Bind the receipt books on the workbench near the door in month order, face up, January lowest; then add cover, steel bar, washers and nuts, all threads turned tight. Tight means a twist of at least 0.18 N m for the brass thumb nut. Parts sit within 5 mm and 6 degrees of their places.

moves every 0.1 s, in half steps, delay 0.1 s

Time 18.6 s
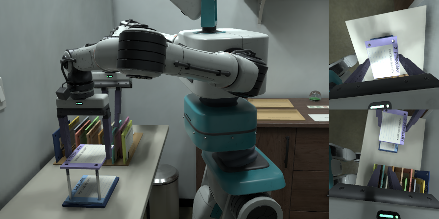C517 R454600508497594465400500509026e462531606 L446606463501600501401501512104e491527404

hold
hold
hold
R500522500 L500512500
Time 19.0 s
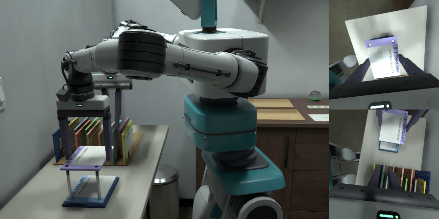C517 R454601508497594465400500509026e462531606 L446607463501600501401501512104e491527403

R500544500 L500526500
R500550500 L500546500
R500546500 L498560500
R500528500 L500568500e489528504
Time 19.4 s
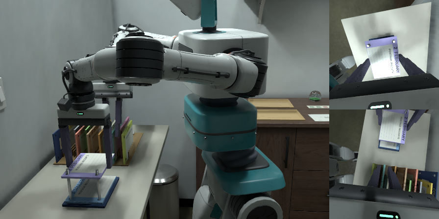C517 R454608508497594466400500509026e461535606 L446612463501600501401501512104e490530403

R500508500 L500568500e491526504
L500554500e493522504
R502500500502502500474 L500536500500500500518
R500500500 L500518502
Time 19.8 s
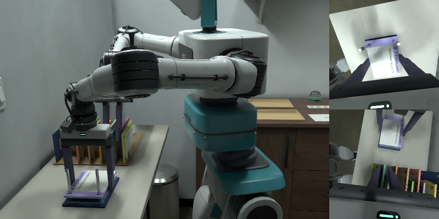C517 R454612508497594466400500509026e461537606 L446627463501600500401501512104e488536404

R500500500500500500500
hold
R500500500
hold
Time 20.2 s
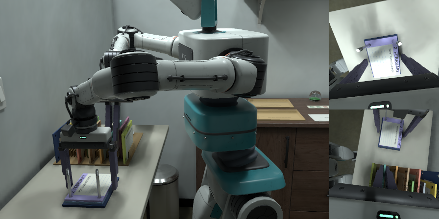C517 R454612508497594466400500510005e461537605 L446629463501600500401501512122e487538405

R500496500 L500496500
R500478500e504480499 L500480500
R500452500 L500460498
R500426500 L500438500
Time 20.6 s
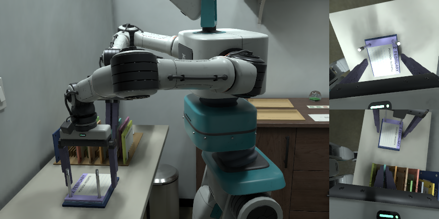C517 R454609508497594466400500510005e461535605 L446626463501600500401501512122e487537405

R500404500 L500422500
R500392498 L502410500501502504500e519456492
R494390493500502498500 L504402499504506507500e528452486
R476414462496510489500 L508400498508514517500e544460468
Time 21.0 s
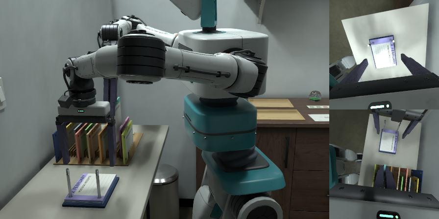C517 R454590508497594466400500510005e463527606 L446610463499600501401499512122e491529403

R453444430492518479500 L512406498514522526500e561472450
R438466411489524476500 L513418495516526529500
R435478405486528474500 L516428497515526532500
R439480406484532471500 L513434503515526534500
